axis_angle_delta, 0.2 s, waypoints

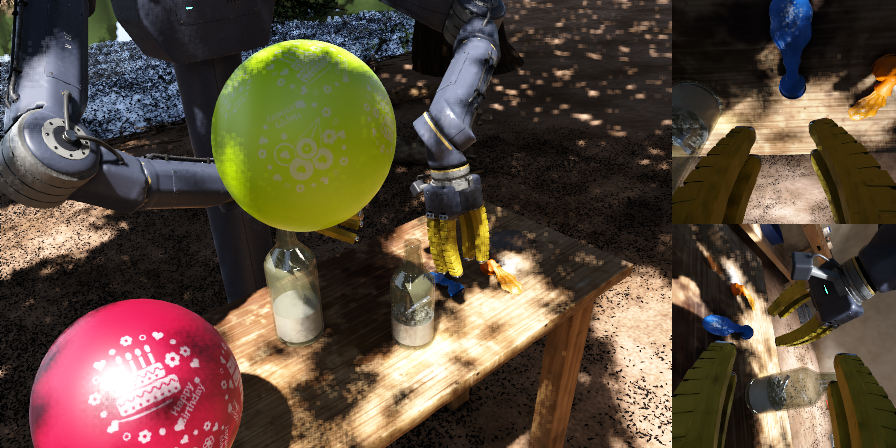R 474 11 161, 76 59 -27, 52 -30 80, 82. L 631 109 91, 25 -5 -97, 3 100 -5, 47. Camera 1088 -509 616, -69 52 -49, 64 77 -8

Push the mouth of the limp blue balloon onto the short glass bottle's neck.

right position: 0.0 0.0 0.0; gripper: 8.2
left position: -0.7 0.4 -2.0; rotation: 0.18 -0.20 -0.96 0.8; gripper: 4.6
